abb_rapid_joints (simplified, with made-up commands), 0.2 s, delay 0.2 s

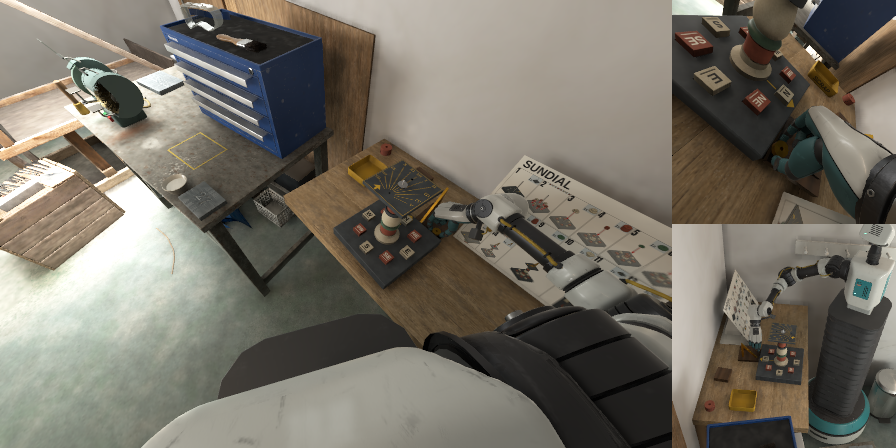R joints -13 60 98 79 -49 -35, 385 -449 33, 0 0 -100, 84 55 0, 13, tips 15 27 124, 15 66 126, 6 43 74, -10 40 66, -22 39 60. Torso joints 437. Base. Camera 61 -24 679, 55 -14 -82, -25 -97 0
MoveAbsJ [-12.6,60.0,98.0,79.3,-49.2,-35.1], v10, fine, tool0;
g_MoveTo 13.1;
Set_thumb [15.0,26.7,124.4];
Set_index [15.0,66.2,125.6];
Set_middle [6.2,43.2,74.5];
Set_ring [-9.8,40.2,66.3];
Set_little [-21.6,39.1,59.9];
Set_torso [437.1];
Set_base [0.0,0.0,0.0];

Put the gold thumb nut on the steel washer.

MoveAbsJ [-12.8,60.6,98.5,79.4,-49.0,-34.5], v20, fine, tool0;
g_MoveTo 0.0;
Set_thumb [16.0,40.7,120.4];
Set_index [17.3,52.2,121.1];
Set_middle [6.3,43.4,69.8];
Set_ring [-9.8,40.2,61.7];
Set_little [-20.0,39.1,55.4];
